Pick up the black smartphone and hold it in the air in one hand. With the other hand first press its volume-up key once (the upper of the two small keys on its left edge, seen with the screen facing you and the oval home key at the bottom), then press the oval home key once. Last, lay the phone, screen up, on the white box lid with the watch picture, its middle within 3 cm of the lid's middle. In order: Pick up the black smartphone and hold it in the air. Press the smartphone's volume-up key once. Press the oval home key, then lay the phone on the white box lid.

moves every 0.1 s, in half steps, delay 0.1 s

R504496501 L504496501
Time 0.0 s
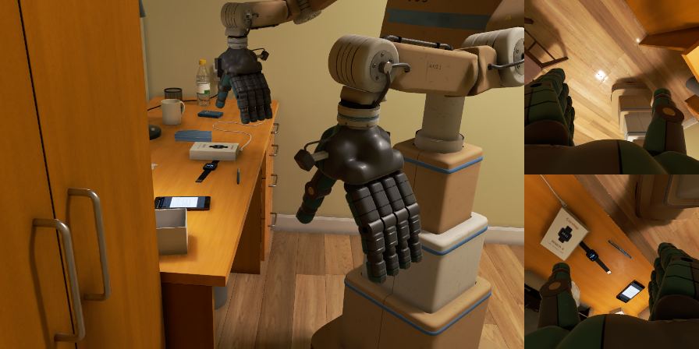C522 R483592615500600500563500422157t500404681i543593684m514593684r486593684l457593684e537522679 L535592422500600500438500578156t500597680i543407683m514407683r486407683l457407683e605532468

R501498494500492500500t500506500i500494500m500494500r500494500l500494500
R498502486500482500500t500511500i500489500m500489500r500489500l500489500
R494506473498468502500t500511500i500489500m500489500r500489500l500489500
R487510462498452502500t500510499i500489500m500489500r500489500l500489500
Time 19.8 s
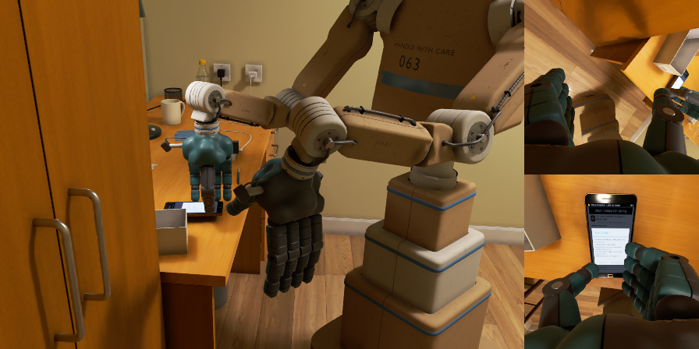C522 R468630538501600496495505600047t500462680i543534684m514534684r486534684l457534684e525588597 L500612453468591527446459574156t500597680i543407683m514407683r486407683l457407683e594567473

R513416480476490501500 L480470528507500507500
R515408476471488502500 L478470527507502507500
R518414470467486502500 L478470529507502507500
R518428468465486501500 L478472531509500507500
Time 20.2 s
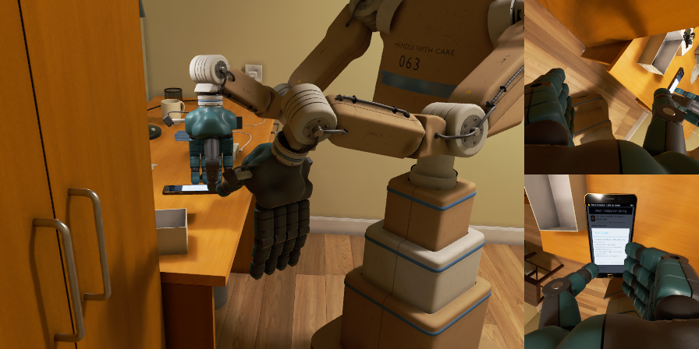C522 R471613532501597476486524596047t500462680i543534684m514534684r486534684l457534684e521586604 L494606459465588532448453572156t500597680i543407683m514407683r486407683l457407683e592564474

R520444470465486501500 L478474531509500507500
R520454470465488503500 L478474531509500507500
R520460472465488503500 L478476531509500509500
R520464472465488501500 L478476531509500509500
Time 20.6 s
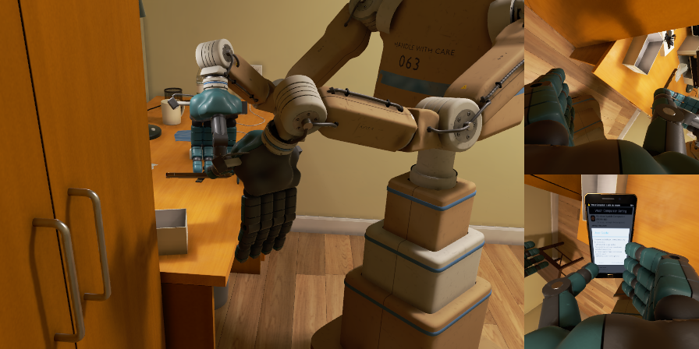C522 R475603526503588453476547585047t500462680i543534684m514534684r486534684l457534684e520585613 L488601466460583538451446568156t500597680i543407683m514407683r486407683l457407683e590562475

R522466473465488501500 L478478531509500509500
R522468475465490503500 L475478533509500509500
R519468476467492504500 L477478533509500509500
R517468480471492502500 L477476533509500509500
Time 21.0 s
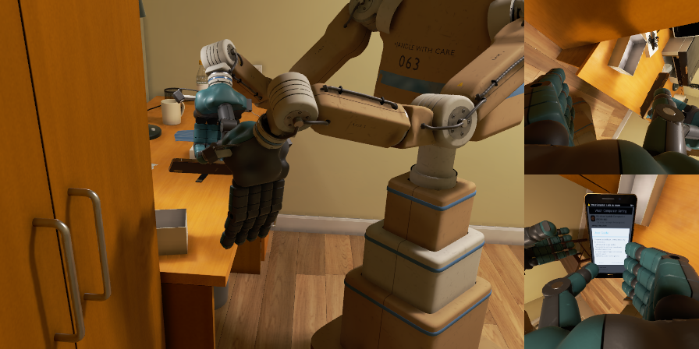C522 R479596520506574433469565569047t500462680i543534684m514534684r486534684l457534684e521586622 L482597473455578543455438564156t500597680i543407683m514407683r486407683l457407683e587561477

R514472484480492501500 L480480528507500507500
R512478489486496502500 L483482524507500507500
R507486493492498501500 L489484519
L496488516503500505500
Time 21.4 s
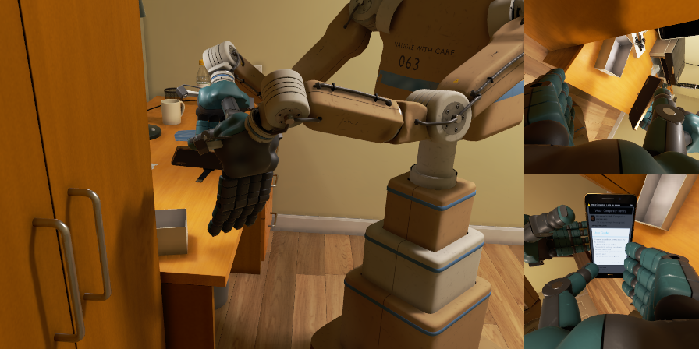C522 R481592517508566425466572560047t500462680i543534684m514534684r486534684l457534684e522586624 L477594478452574547457433561156t500597680i543407683m514407683r486407683l457407683e586560479

L499490508
hold
hold
L506496501
hold
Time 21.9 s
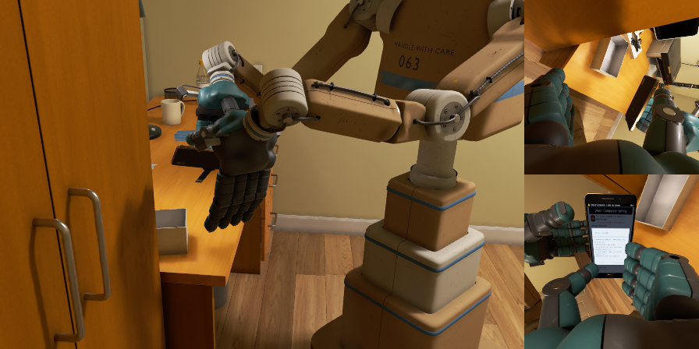C522 R481592517508566425466572560047t500462680i543534684m514534684r486534684l457534684e522586624 L476593479451573547458432561156t500597680i543407683m514407683r486407683l457407683e586560479

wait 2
L510494503
L510492503
L508494501
hold
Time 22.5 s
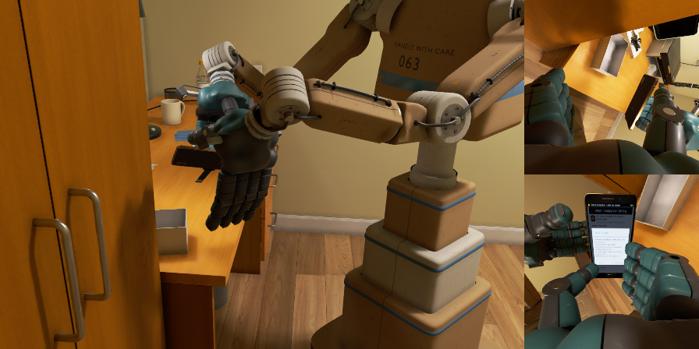C522 R481592517509566425466572560047t500462680i543534684m514534684r486534684l457534684e522586624 L477593479451573547458432561156t500597680i543407683m514407683r486407683l457407683e586561479

R504496499500500502500
hold
L504498503
L503502505
L501506506
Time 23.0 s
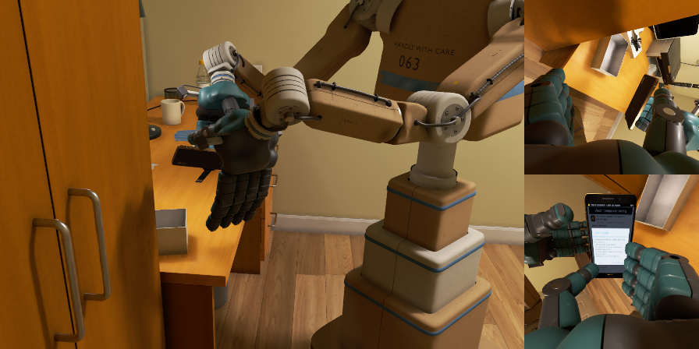C522 R481592517508566425466572560047t500462680i543534684m514534684r486534684l457534684e522586624 L477593479451573547458432561156t500597680i543407683m514407683r486407683l457407683e586561479

L501506504
L503504505
L503504505
L503504505
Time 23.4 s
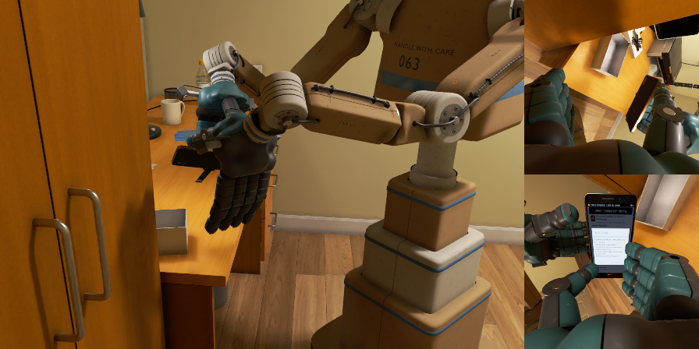C522 R481593517508566425466572560047t500462680i543534684m514534684r486534684l457534684e522586624 L477595480451573547458432561156t500597680i543407683m514407683r486407683l457407683e586561480

L501504506
L501504506
L503504506
L503504508
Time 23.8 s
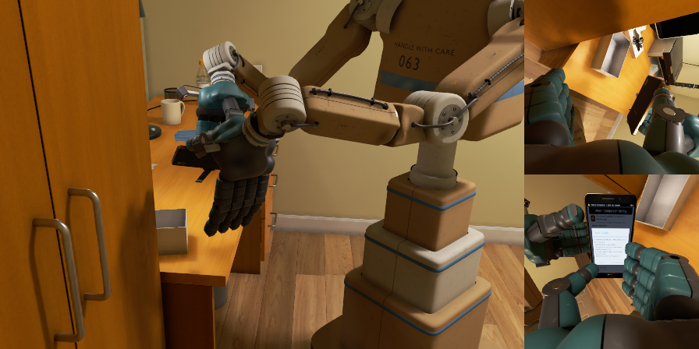C522 R481593517508566425466572560047t500462680i543534684m514534684r486534684l457534684e522586624 L476597481451573547458432561156t500597680i543407683m514407683r486407683l457407683e586561481

L501504508
R502494500 L501504508
R504496501 L506494501
R504494499
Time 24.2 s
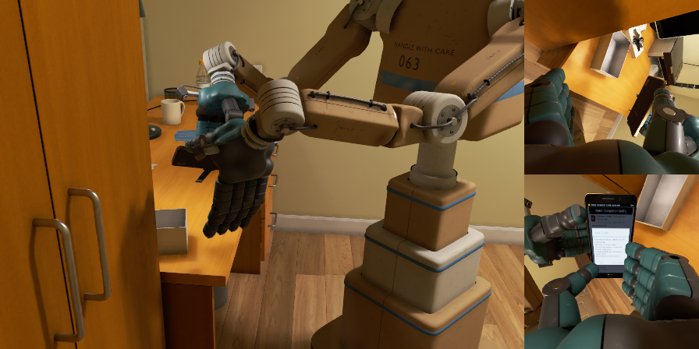C522 R481593517508566426467572561047t500462680i543534684m514535684r486535684l457534684e522586624 L475598482451573548459432560156t500597680i543407683m514407683r486407683l457407683e586562481

hold
hold
hold
hold
R501494496 L517486492494496503500
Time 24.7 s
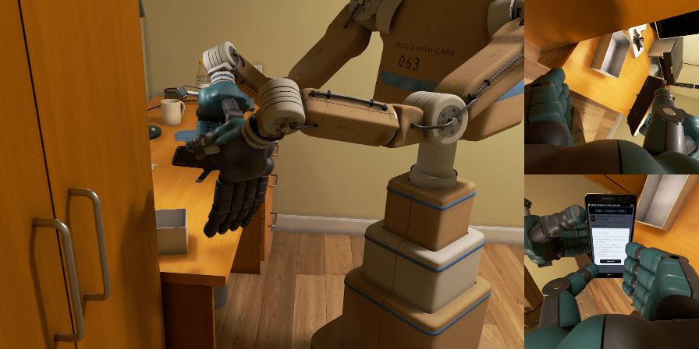C522 R481593517508566426466572560047t500462680i543534684m514534684r486534684l457534684e522586624 L476598482451573548458432561156t500597680i543407683m514407683r486407683l457407683e586562481

R499494490502502500500 L533474482487494504500
R499490480507514495500 L553470469485496504500
R498486469512524489500 L566470461483502504500
R499484465516530488500 L574478460483506504500
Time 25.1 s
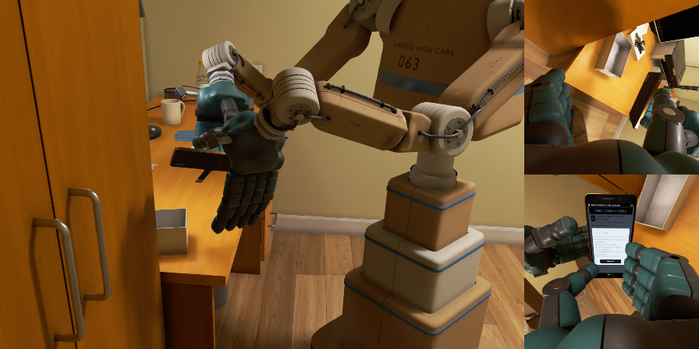C522 R480592514505568427473571565047t500462680i543534684m514534684r486534684l457534684e522587617 L483593477447575539458437565156t500597680i543407683m514407683r486407683l457407683e593571481

R497484463516530488500 L573482466485508504500
R495484465516530488500 L562486478487508504500
R492486467516530486500 L546488490487508504500
R491486464514530486500 L524494503487508504500
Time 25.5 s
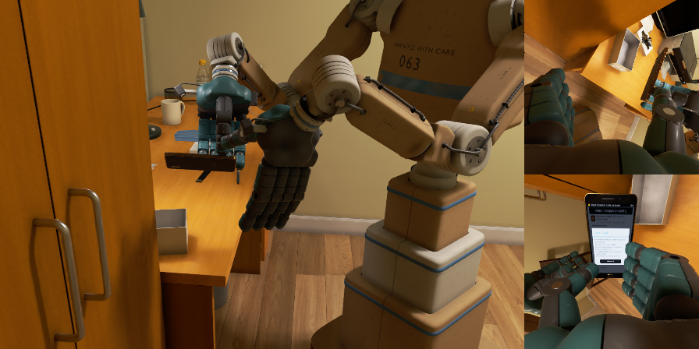C522 R478590506497577436496564577047t500462680i543534684m514534684r486534684l457534684e521586601 L496590470446577533464443574156t500597680i543407683m514407683r486407683l457407683e600578479

R491486464514530488500 L504502513487508506500
R492486467514526490500 L483512518489508507500
R496488471511522491500 L470520516491506507500
R497490479509518495500 L466518512493504505500
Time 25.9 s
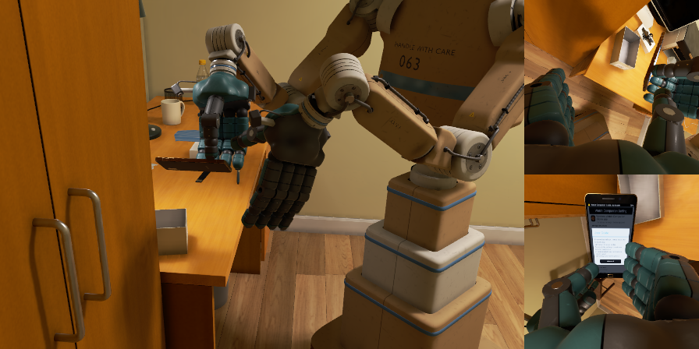C522 R476588499493583445519555581047t500462680i543534684m514534684r486534684l457534684e521582587 L495592472444578529470448580156t500597680i543407683m514407683r486407683l457407683e599580484

R498492488506512497500 L473516506495502505500
R501492494 L485508504
hold
hold
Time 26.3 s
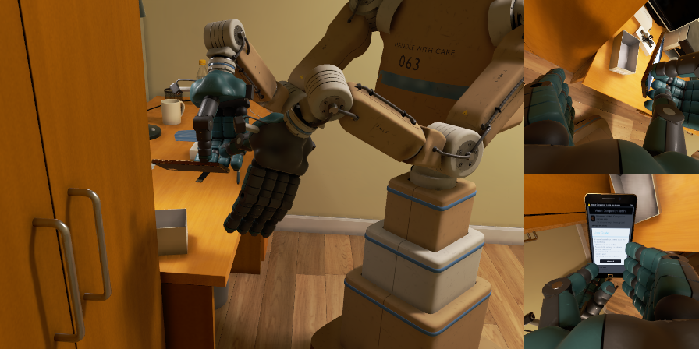C522 R475587496492586449526551582047t500462680i543534684m514534684r486534684l457534684e521580583 L490596474443577528473450582156t500597680i543407683m514407683r486407683l457407683e598579486

hold
hold
hold
L502496498
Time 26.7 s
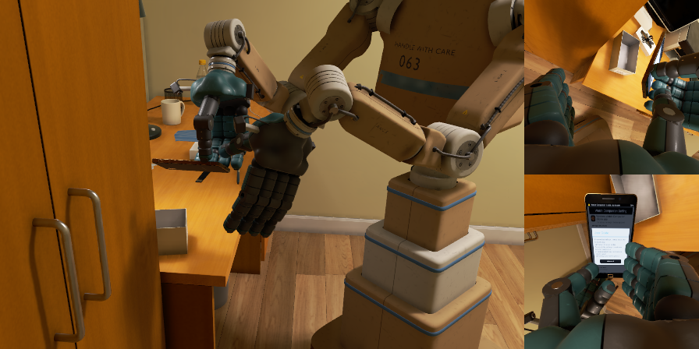C522 R475587496492585449526552582047t500462680i543534684m514534684r486534684l457534684e521580583 L490595474442577528473450582156t500597680i543407683m514407683r486407683l457407683e598579486

hold
hold
hold
R505496505498498502500 L514492502500500498500
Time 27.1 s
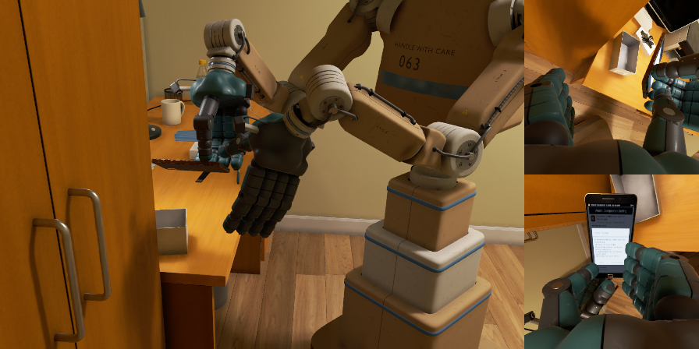C522 R475587496492585449526552582047t500462680i543534684m514534684r486534684l457534684e521580584 L490595473442577528473450582156t500597680i543407683m514407683r486407683l457407683e598579486

R506498513495492503500 L526488504503498496500
R509498521493486507500 L536480499505496495500
R511500526488480511500 L540476491509494493500
R514504532486474512500 L530478486511494493500
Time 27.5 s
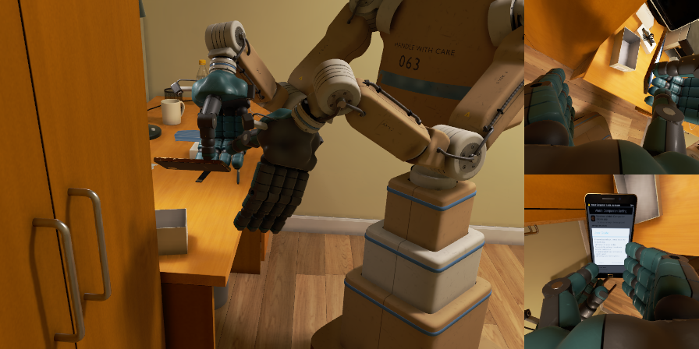C522 R476588500493582443516557581047t500462680i543534684m514534684r486534684l457534684e521583591 L496592473444578529468448579156t500597680i543407683m514407683r486407683l457407683e600580484

R513506536486472514500 L514488484513494492500
R513506536484470514500 L489496492513494492500
R511506536484470514500 L469502504515494494500
R511506538484470514500 L449506517515494496500
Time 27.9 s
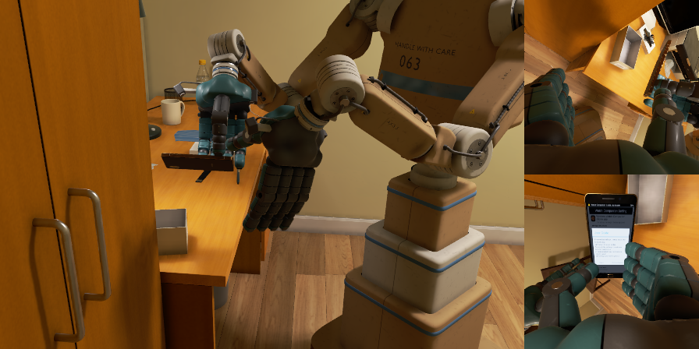C522 R479590508498575434492566575047t500462680i543534684m514534684r486534684l457534684e522587607 L494592471447578534462442572156t500597680i543407683m514407683r486407683l457407683e598576480

R511506536484470514500 L438510528515494496500
R509506536484470514500 L434514539514494498500
R508506533486474512500 L438516542514496500500
R509502525491484509500 L458508525512500498500
